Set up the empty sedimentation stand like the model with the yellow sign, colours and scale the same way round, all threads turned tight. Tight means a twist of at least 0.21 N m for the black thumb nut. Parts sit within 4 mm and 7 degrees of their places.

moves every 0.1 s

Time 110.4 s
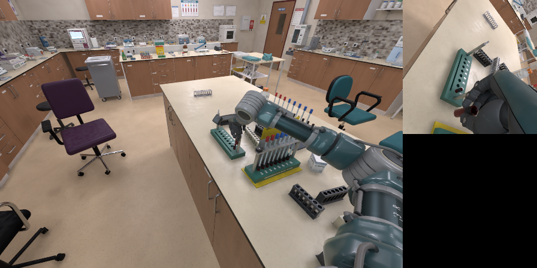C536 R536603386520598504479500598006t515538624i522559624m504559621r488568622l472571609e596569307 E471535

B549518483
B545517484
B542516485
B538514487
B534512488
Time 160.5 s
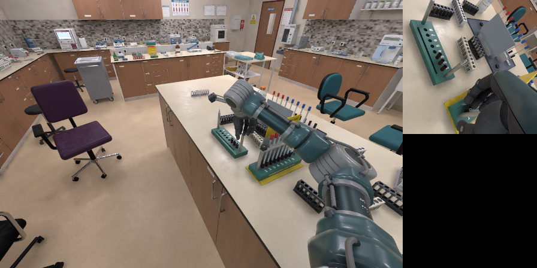C536 R539600388503599489551508586027t515526624i521567625m504568625r488568622l472571609e583575318 E471535

B435499520
B433499520
B433499520
B434499520
B436499520
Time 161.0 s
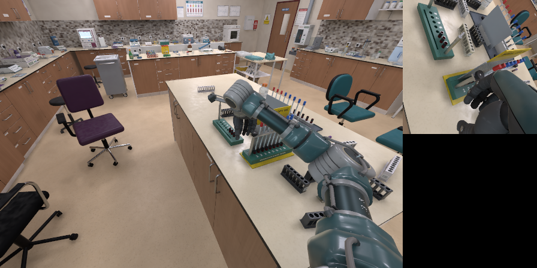C536 R539600388503599489551508586027t515526624i521567625m504568625r488568622l472571609e582575320 E471535

B439498519
B444499517
B450499515
B457500513
B464499511
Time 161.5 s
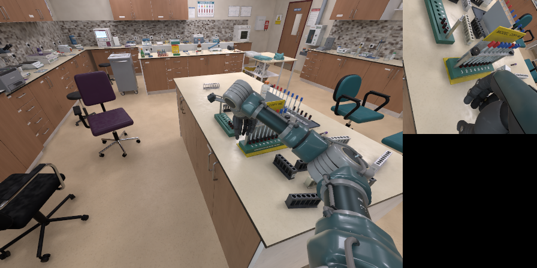C536 R539600389503599489551508586027t515526624i521567625m504568625r488568622l472571609e582575319 E471535

B473500509
B482500506
B491500503
hold
B499497501
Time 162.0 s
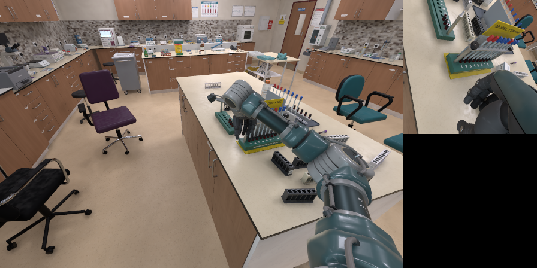C536 R539600389503599489551508586027t515526624i521567625m504568625r488568622l472571609e582575317 E471535

B498494502
B496491503
B495488504
B493485505
B492482506
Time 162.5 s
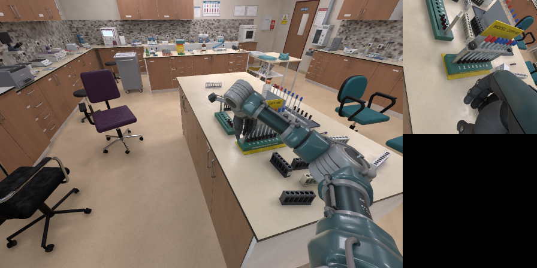C536 R540600388503599489551508586027t515526624i521567625m504568625r488568622l472571609e583575316 E471535

B491480507
B491477508
B490474508
B489472509
B487469510
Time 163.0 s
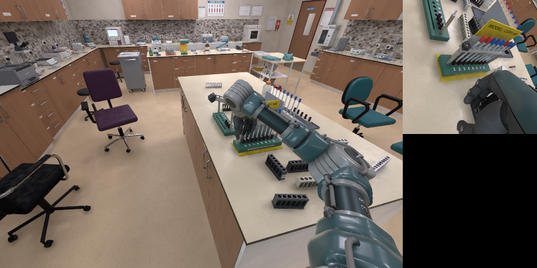C536 R539600388503599489551508586027t515526624i521567625m504568625r488568622l472571609e582575316 E471535

B486467511
B486465512
B485463512
B484461513
B483459514
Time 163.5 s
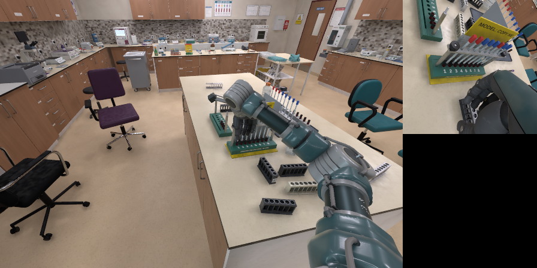C536 R539600388504599489551508586027t515526624i521567625m504568625r488568622l472571609e581575316 E471535

B483457515
B482455515
B482454515
B481453515
B481452516
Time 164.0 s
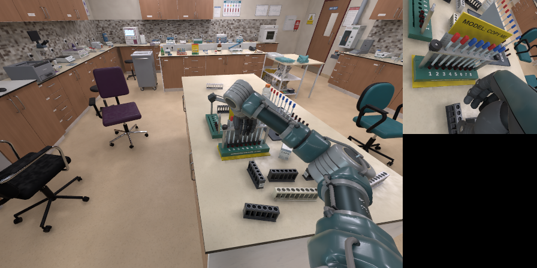C536 R539600388503599489551508586027t515526624i521567625m504568625r488568622l472571609e581575316 E471535

B480451517
B480450517
B480450516
B480449516
B480449517
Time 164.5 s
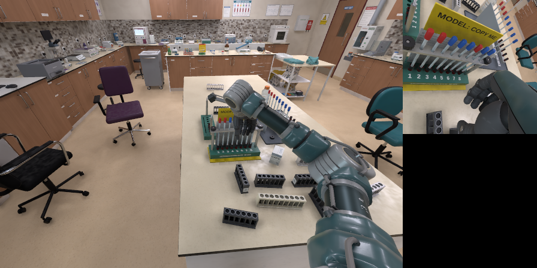C536 R539600388504599489551508586027t515526624i521567625m504568625r488568622l472571609e581575316 E471535

B480449518
B480449517
B480449517
B480450516
B480451516
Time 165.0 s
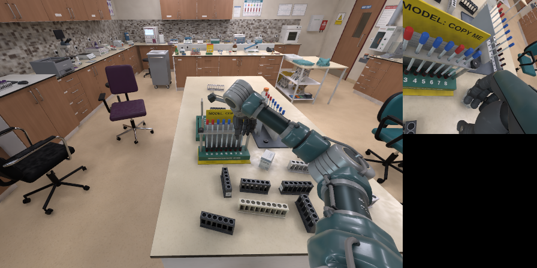C536 R539600388503599489551508586027t515526624i521567625m504568625r488568622l472571609e580575316 E471535

B480451516
B481452516
B482454516
B482455515
B482456515
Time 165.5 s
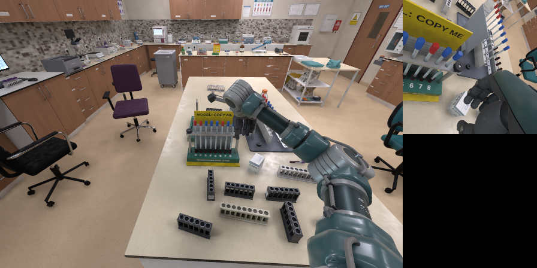C536 R539600388504599489551508586027t515526624i521567625m504568625r488568622l472571609e581575316 E471535

B483458514
B484460513
B485462513
B485464512
B486466512
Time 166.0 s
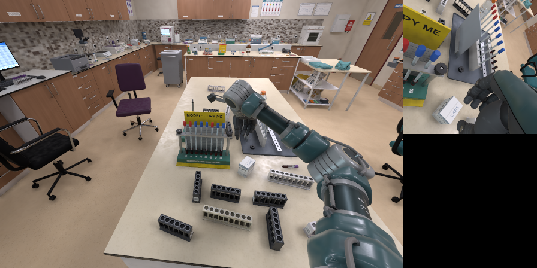C536 R539600388503599489551508586027t515526624i521567625m504568625r488568622l472571609e581575316 E471535

B487468511
B488470510
B489473508
B490476508
B491478507
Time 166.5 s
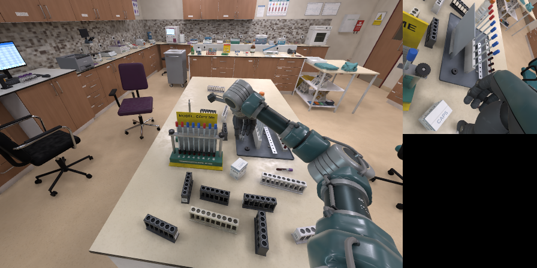C536 R539600388503599489551508586027t515526624i521567625m504568625r488568622l472571609e581575316 E471535

B492481507
B494484506
B495487505
B496489503
B496492502
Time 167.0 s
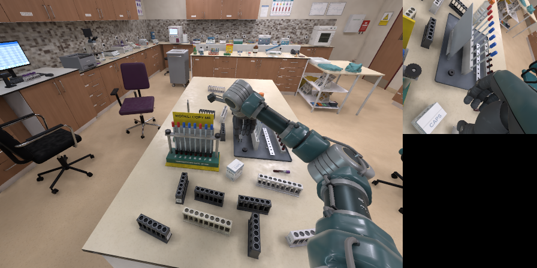C536 R539600388504599489551508586027t515526624i521567625m504568625r488568622l472571609e582575317 E471535

hold
B499498501
B498497501
B494494503
B489491504
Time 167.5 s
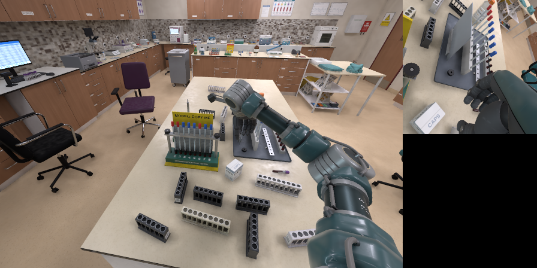C536 R539600388504599489551508586027t515526624i521567625m504568625r488568622l472571609e583575316 E471535

B485486506
B480482507
B476478509
B473475511
B470472512
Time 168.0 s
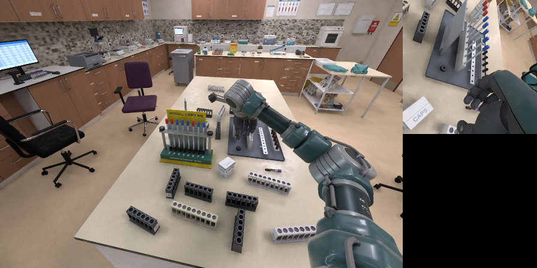C536 R540600388503599489551508586027t515526624i521567625m504568625r488568622l472571609e582575317 E471535

B466469514
B463466515
B460463516
B457460517
B455458518
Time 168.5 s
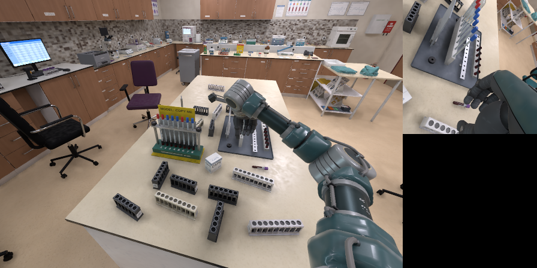C536 R540600388504599489551508586027t515526624i521567625m504568625r488568622l472571609e581575317 E471535

B453456519
B451454520
B449452521
B447451521
B446450521
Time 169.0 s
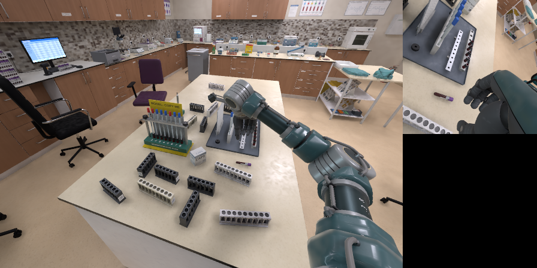C536 R539600388504599489551508586027t515526624i521567625m504568625r488568622l472571609e580575317 E471535

B446450521
B446449522
B446449522
B447450522
B447451521
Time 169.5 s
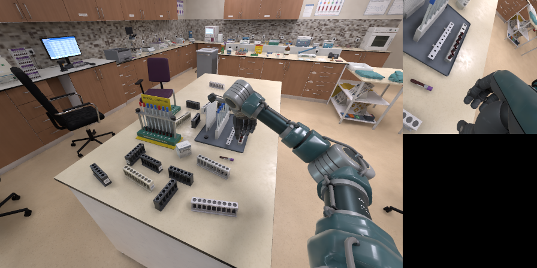C536 R539600388503599489551508586027t515526624i521567625m504568625r488568622l472571609e580575318 E471535

B448451521
B449452521
B451454520
B453456519
B456458518
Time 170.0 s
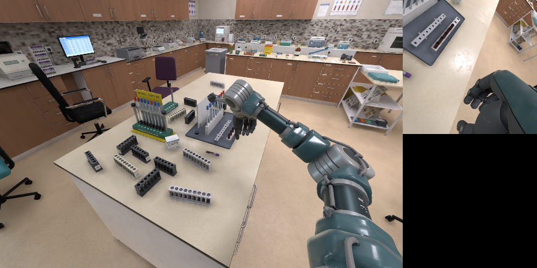C536 R539600388503599489551508586027t515526624i521567625m504568625r488568622l472571609e580575318 E471535

B458461517
B460464516
B463467514
B467469513
B470472512
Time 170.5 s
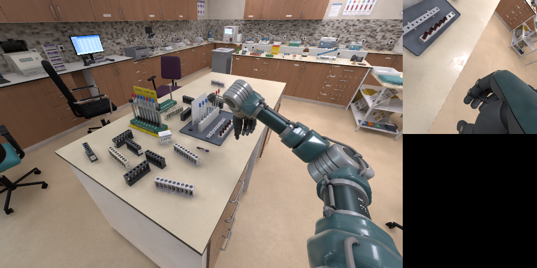C536 R539600388503599489551508586027t515526624i521567625m504568625r488568622l472571609e581575318 E471535

B474476511
B478480509
B482484507
B486487505
B490491504
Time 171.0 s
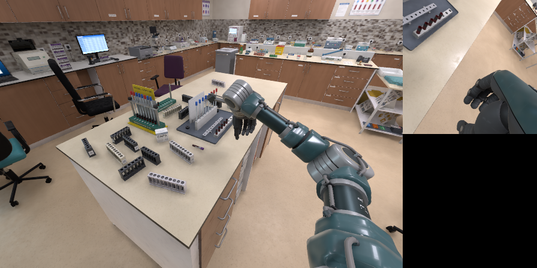C536 R539600388503599489551508586027t515526624i521567625m504568625r488568622l472571609e581575317 E471535

B494495502
B498498501
B501496501
B502492503
B503486505
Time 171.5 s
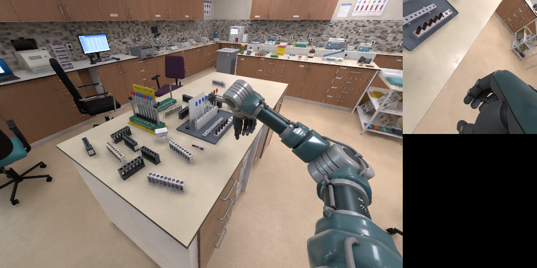C536 R539600388504599489551508586027t515526624i521567625m504568625r488568622l472571609e583575317 E471535

B504481506
B505477507
B505473509
B506469510
B508465512
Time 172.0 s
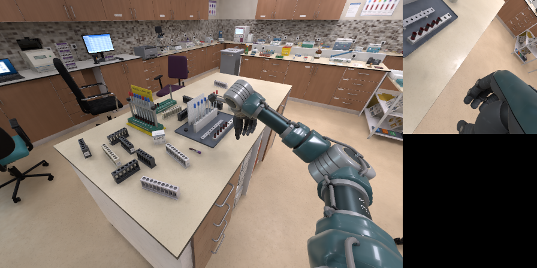C536 R539600388504599489551508586027t515526624i521567625m504568625r488568622l472571609e582575316 E471535

B509462512
B509459513
B509456514
B510455515
B511453516
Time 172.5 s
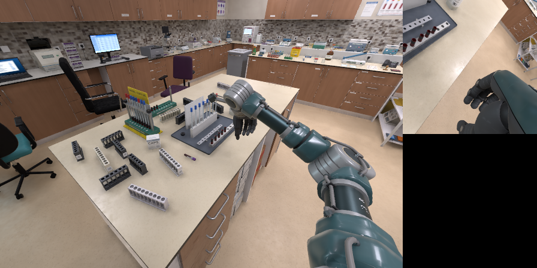C536 R539600388503599489551508586027t515526624i521567625m504568625r488568622l472571609e581575315 E471535

B511452516
B511452516
B511453515
B510453515
B510453515
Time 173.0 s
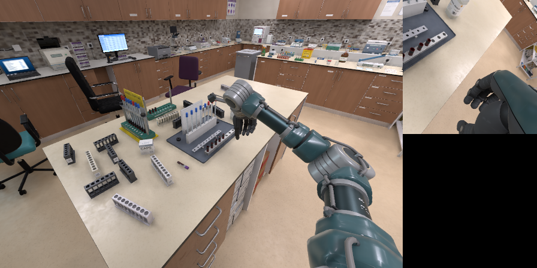C536 R539600388504599489551508586027t515526624i521567625m504568625r488568622l472571609e581575315 E471535

B510455515
B510457514
B509460513
B508463512
B507467511
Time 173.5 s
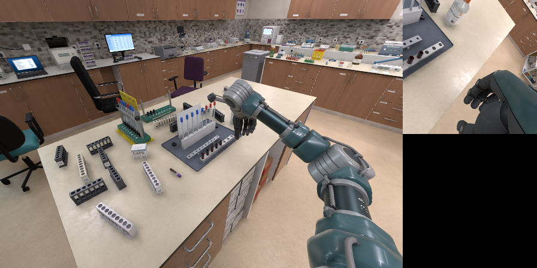C536 R539600388503599489551508586027t515526624i521567625m504568625r488568622l472571609e582575315 E471535

B506470510
B506474509
B505479507
B504484505
B502488504
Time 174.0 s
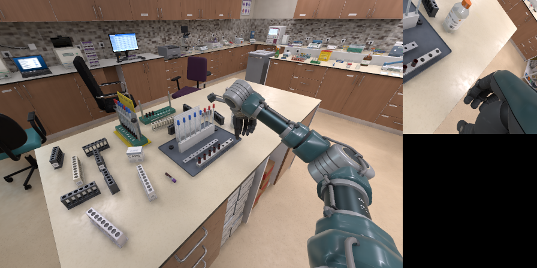C536 R539600388503599489551508586027t515526624i521567625m504568625r488568622l472571609e582575316 E471535

B501493502
hold
hold
hold
hold
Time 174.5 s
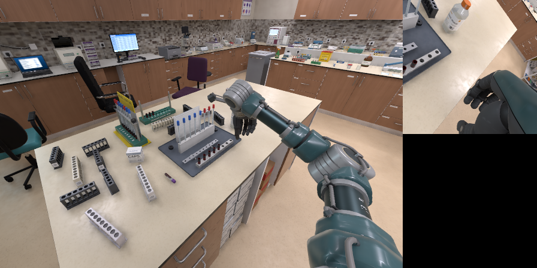C536 R539600388504599489551508586027t515526624i521567625m504568625r488568622l472571609e583575317 E471535

hold
hold
hold
hold
R495504509501494499500
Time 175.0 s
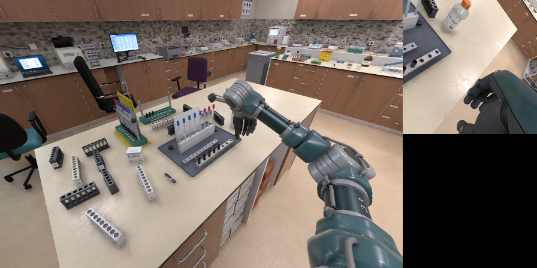C536 R539600389504599489550508586027t515526624i521567625m504568625r488568622l472571609e583575317 E471535

R491511520501488498500
R488521528501484497500
R487529532502482497500
R487533533502481497500
R487534532502480497500
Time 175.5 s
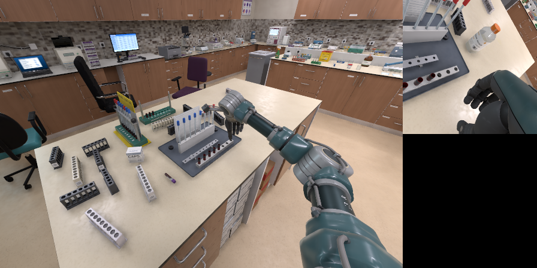C536 R533614405512599493521505598027t515526624i521567625m504568625r488568622l472571609e576580320 E471535

R487534532503480497500
R487535532503481497500
R488536531503482497500
R488536530503482497500
R489534527502483498500
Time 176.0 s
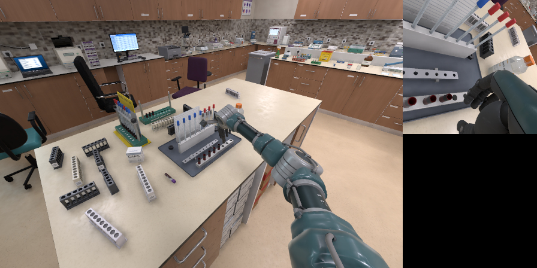C536 R527633423518598501487501599027t515526624i521567625m504568625r488568622l472571609e564585324 E471535

R490531524502485498500
R492526517502489498500
R495520509502493499500
R498510503
hold
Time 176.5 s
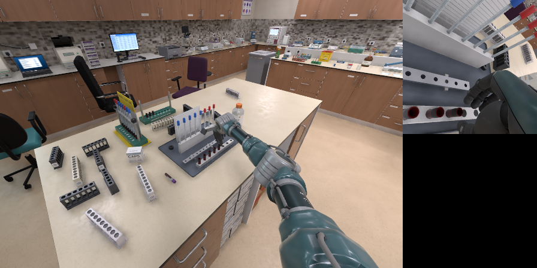C536 R524643430520598505473500596027t515526624i521567625m504568625r488568622l472571609e552588327 E471535

hold
hold
R498509498
R497518498
R498520498
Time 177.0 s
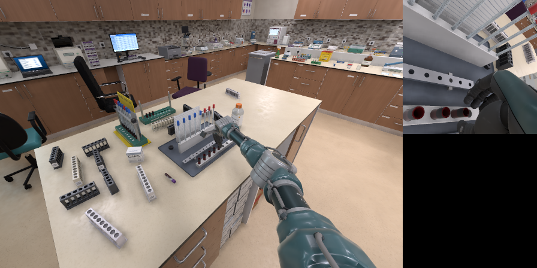C536 R524648431520598506473500596027t515526624i521567625m504568625r488568622l472571609e550589327 E471535

R500515498
R500508497
hold
hold
R500499497
hold
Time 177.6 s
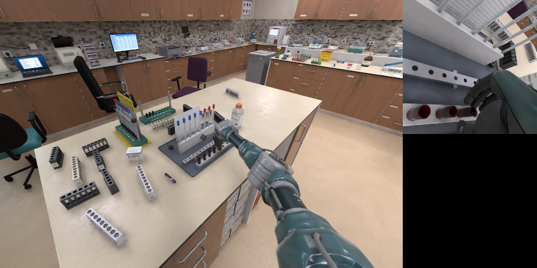C536 R524652431520598506473500596027t515526624i521567625m504568625r488568622l472571609e548591327 E471535

hold
R499498496
hold
hold
hold
Rt500506500i500497500m499497500
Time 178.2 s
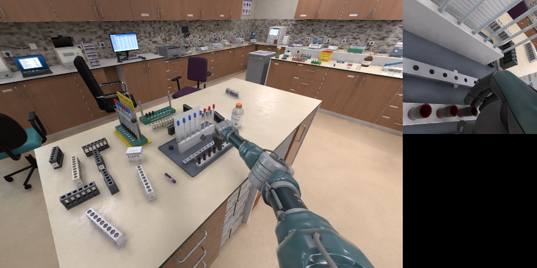C536 R524652430520598506473500596027t515526624i521567625m504568625r488568622l472571609e549591326 E471535

Rt500508500i501494499m499494498
Rt500508499
Rt501509499i501494499m500494498
Rt502510498i500494498m501495497
Rt502509498i499494498m501495497
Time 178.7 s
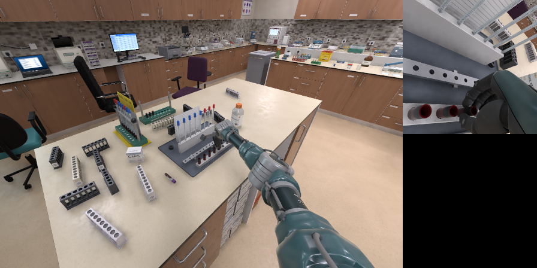C536 R524652430520598506473500596008t516537624i522559623m504560622r488568622l472571609e549591326 E471535

Rt501510497i499494498m501495497
Rt500511497m500495497
Ri499494498
hold
hold
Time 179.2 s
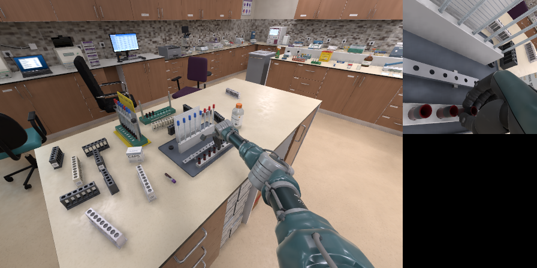C536 R524652430520598506473500596006t516538624i521559623m504559621r488568622l472571609e549591327 E471535

R500485496
R500470492e517490500
R500459486e527487498
R498455479
R497454476
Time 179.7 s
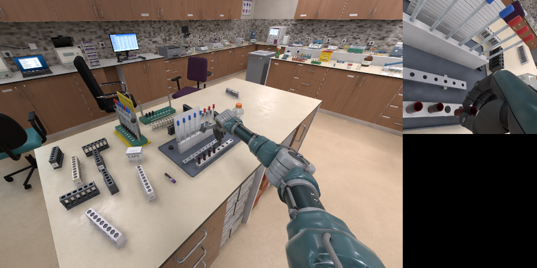C536 R523634424520598506473499596006t516538624i521559623m504559621r488568622l472571609e560587325 E471535

R497454476
R497455476
R497454476
R497454475
R497454475500499500500
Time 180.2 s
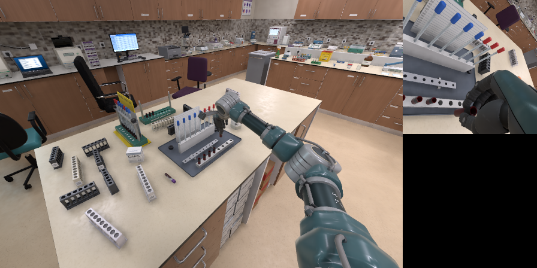C536 R522611412520598506473499596006t516538624i521559623m504559621r488568622l472571609e571580323 E471535

R497454475
R497455476e507484500
R497455476e505483501
R497456477
R497463480
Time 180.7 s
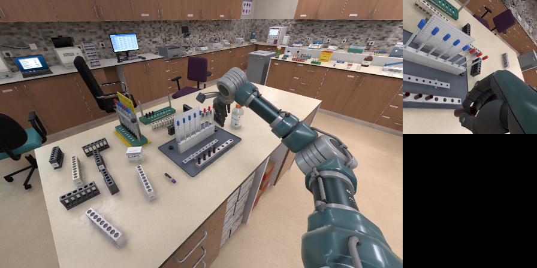C536 R521588401520598507473499596006t516538624i521559623m504559621r488568622l472571609e576572322 E471535

R498472484
R499485491
R499495496
hold
hold
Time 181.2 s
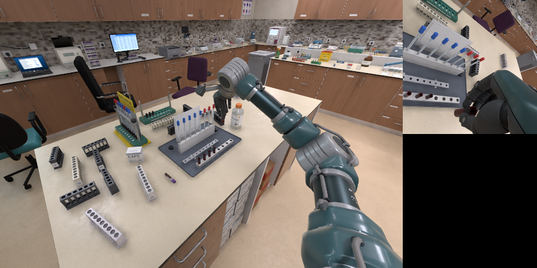C536 R521583398520598506473500596006t516538624i521559623m504559621r488568622l472571609e576570322 E471535

hold
hold
R499498498
R499498499
R499499499
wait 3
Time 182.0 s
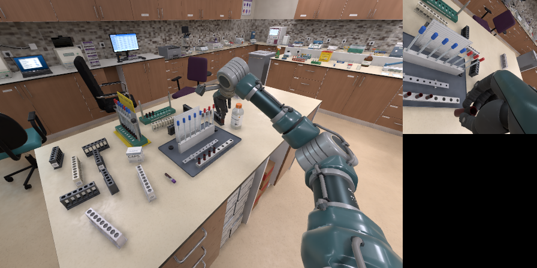C536 R521582398520598506473500596006t516538624i521559623m504559621r488568622l472571609e575570322 E471535

B499502499
B497508497
B495517495
B492526492
B489535489
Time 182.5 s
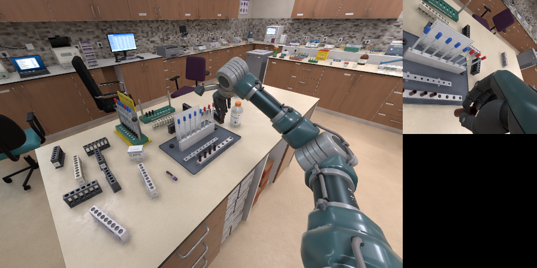C536 R520583397520598506473500596006t516538624i521559623m504559621r488568622l472571609e575570323 E471535

B486543486
B484549484
B482554483
B481559481
B480563480
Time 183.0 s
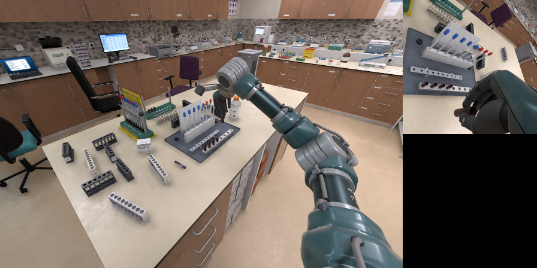C536 R520582398520598506473500596006t516538624i521559623m504559621r488568622l472571609e576570325 E471535

B480566479
B479567479
B479567478
B480566478
B481564479
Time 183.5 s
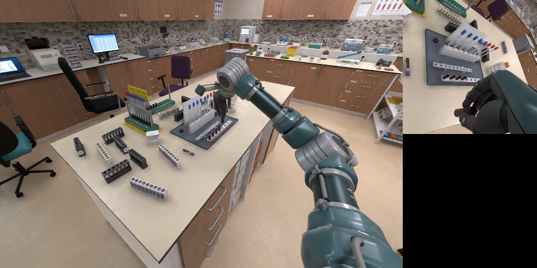C536 R521582398520598506473499596006t516538624i521559623m504559621r488568622l472571609e577570326 E471535

B481560481
B482555483
B484550484
B486543486
B489536488
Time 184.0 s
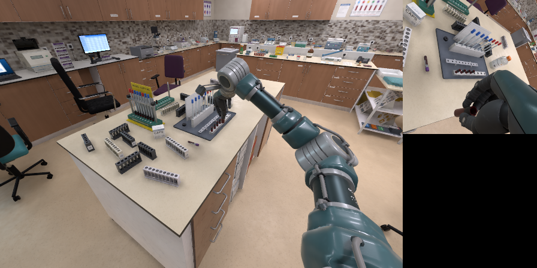C536 R521582399520598506473499596006t516538624i521559623m504559621r488568622l472571609e577570325 E471535

B491527491
B494519494
B497510497
B500504499
B504502498
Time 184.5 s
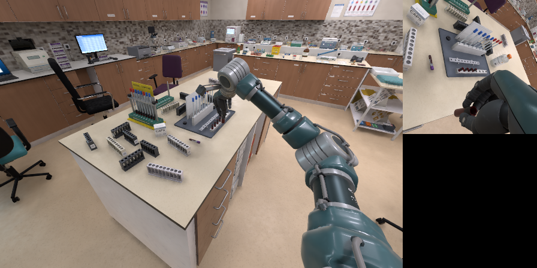C536 R521583399520598506473500596006t516538624i521559623m504559621r488568622l472571609e576570323 E471535

B508506497
B512510495
R495498497500500499500 B516515494
R496498497 B521518492
B525521491
